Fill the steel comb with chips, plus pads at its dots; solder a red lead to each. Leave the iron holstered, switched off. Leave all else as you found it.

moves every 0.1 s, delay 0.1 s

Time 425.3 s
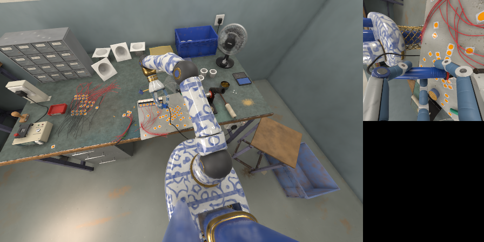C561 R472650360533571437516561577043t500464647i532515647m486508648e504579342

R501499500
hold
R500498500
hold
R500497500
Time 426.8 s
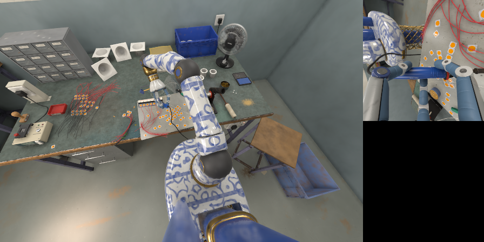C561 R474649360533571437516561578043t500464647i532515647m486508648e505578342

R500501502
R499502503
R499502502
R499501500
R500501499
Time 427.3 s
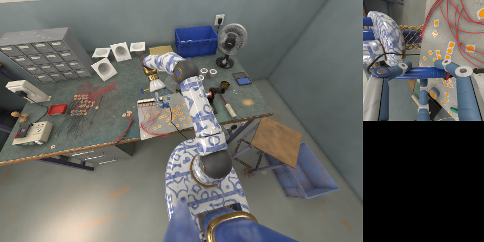C561 R474650360533571437516561577043t500464647i532515647m486508648e504579342

R501502499
hold
hold
hold
hold
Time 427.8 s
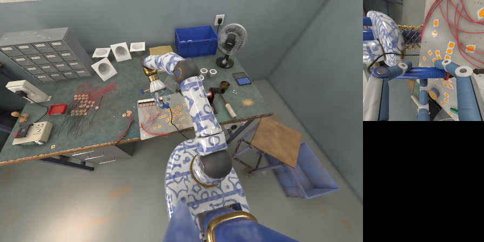C561 R474651360533571437516561578042t500464647i532515647m486508648e504579342

hold
hold
hold
R500500499
R500500498
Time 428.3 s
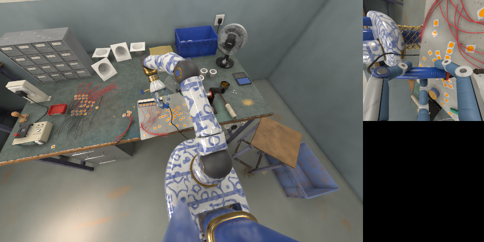C561 R474651360533571437516561578042t500464647i532515647m486508648e504579342

hold
R500499499
hold
hold
hold
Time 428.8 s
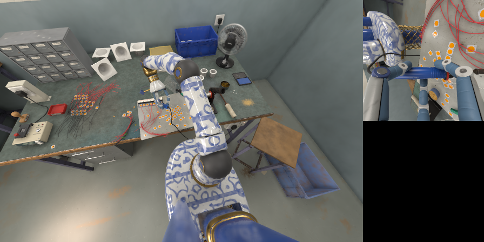C561 R474651360533571437516561578042t500464647i532515647m486508648e504578342

hold
hold
hold
hold
hold
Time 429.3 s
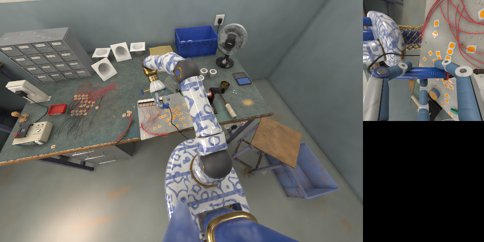C561 R474651360533571437516561578042t500464647i532515647m486508648e504578342

hold
hold
hold
hold
hold
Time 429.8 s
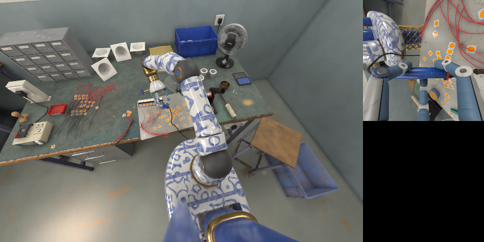C561 R474651360533571437516561578042t500464647i532515647m486508648e504578342

hold
hold
hold
hold
hold
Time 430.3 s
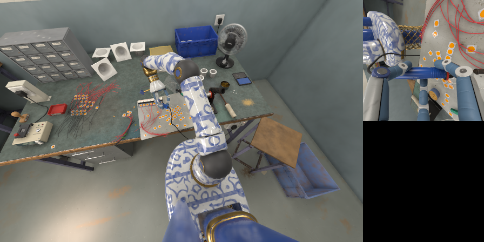C561 R474651360533571437516561578042t500464647i532515647m486508648e504578342

hold
hold
hold
hold
hold
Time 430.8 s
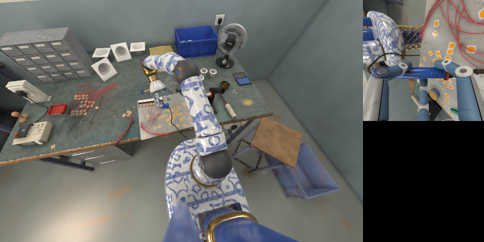C561 R474651360533571437516561578042t500464647i532515647m486508648e504578342

hold
hold
hold
hold
hold
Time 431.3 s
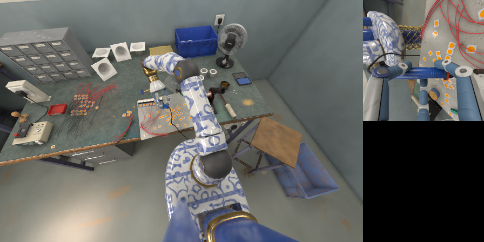C561 R474651360533571437516561578042t500464647i532515647m486508648e504578342

hold
hold
hold
hold
hold
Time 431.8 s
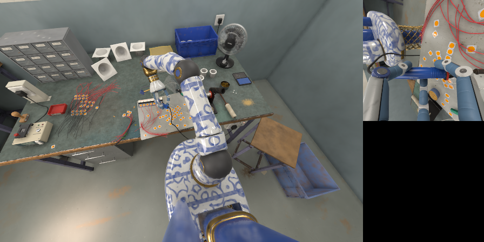C561 R474651360533571437516561578042t500464647i532515647m486508648e504578342

hold
hold
hold
hold
hold
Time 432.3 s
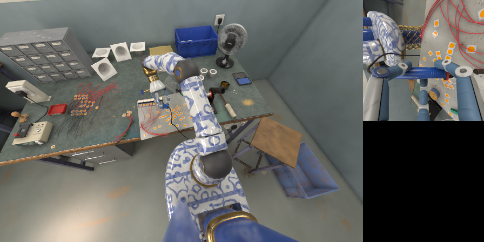C561 R474651360533571437516561578042t500464647i532515647m486508648e504578342

hold
hold
hold
hold
hold
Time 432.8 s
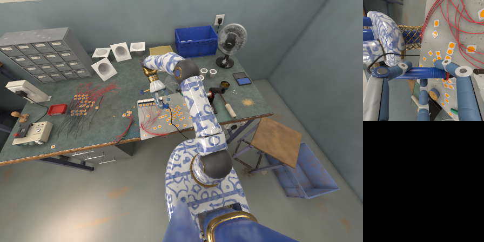C561 R474651360533571437516561578042t500464647i532515647m486508648e504578342

hold
hold
hold
hold
hold
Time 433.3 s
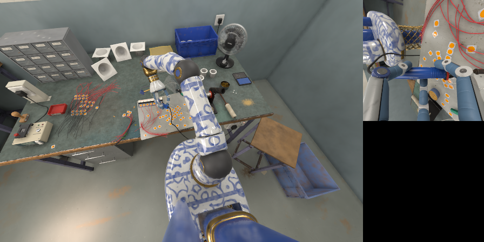C561 R474651360533571437516561578042t500464647i532515647m486508648e504578342

hold
hold
hold
R500498501
R500497501
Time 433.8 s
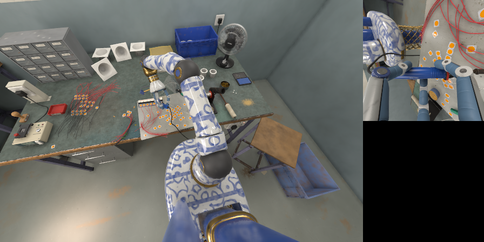C561 R474651360533571437516561578042t500464647i532515647m486508648e504578342

R500495501
R500494500
R502496500
R504499500
R504500500
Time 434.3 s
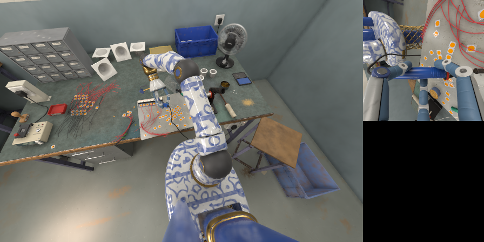C561 R474649360533571437516561578043t500464647i532515647m486508648e504578342

hold
hold
hold
hold
hold
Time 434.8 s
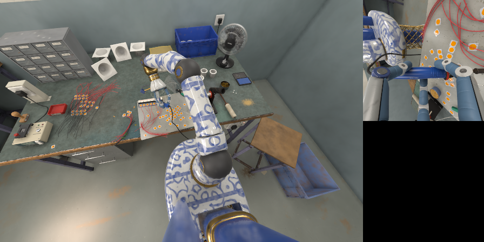C561 R475649360533571437516561578043t500464647i532515647m486508648e505577342

hold
R494499499
R488498498
R484499497
R485500497
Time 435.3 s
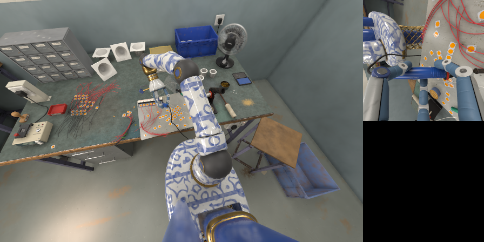C561 R473649360533571437516561577043t500464647i532515647m486508648e503578342

R491500498
hold
R500500500
hold
hold
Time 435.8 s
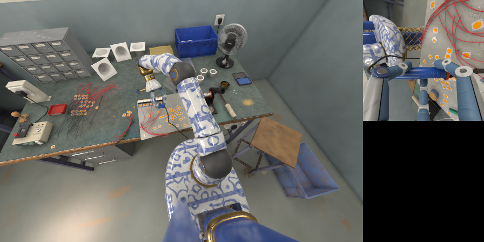C561 R468649359533571437516561578043t500464647i532515647m486508648e501580341

hold
hold
R507499500
R514499501
R512501501
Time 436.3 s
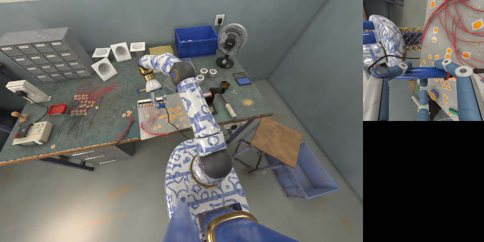C561 R469649359533571437516561577043t500464647i532515647m486508648e501579341

R504503501
R500502500
hold
hold
hold
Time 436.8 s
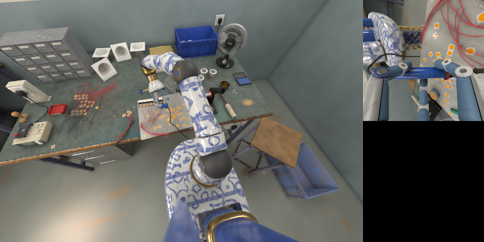C561 R472649359533571437516561577043t500464647i532515647m486508648e503578342

hold
hold
hold
R500500500
R500501501
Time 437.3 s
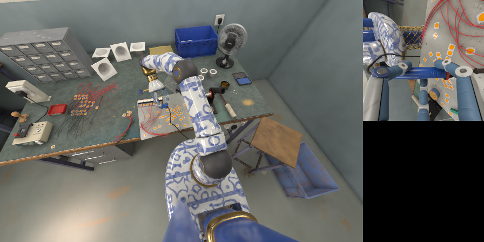C561 R472649359533571437516561577043t500464647i532515647m486508648e503578342

R501501501
R502501501
R502500500
R502499500
R501499500
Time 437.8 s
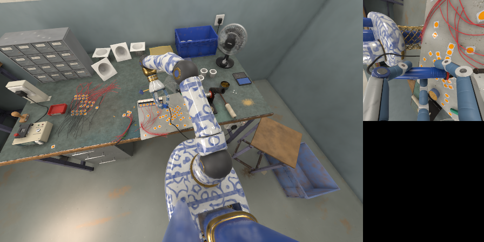C561 R473650360533571437516561577043t500464647i532515647m486508648e503579342

hold
hold
hold
hold
hold
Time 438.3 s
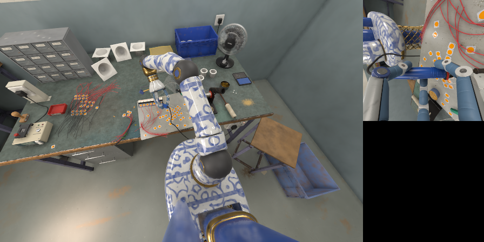C561 R473650360533571437516561577043t500464647i532515647m486508648e504578342

hold
R500497500
R500495500
R503495501
R506498502
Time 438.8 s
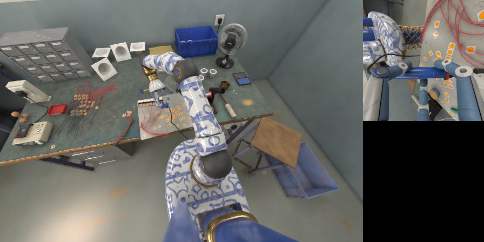C561 R473649360533571437516561577043t500464647i532515647m486508648e504578342

hold
R502500500
hold
hold
hold
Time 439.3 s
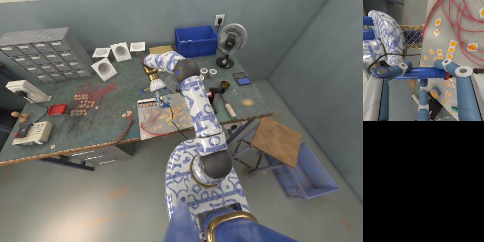C561 R475649360533571437516561578043t500464647i532515647m486508648e505577342

hold
hold
R498500500
R497502500
R498503500
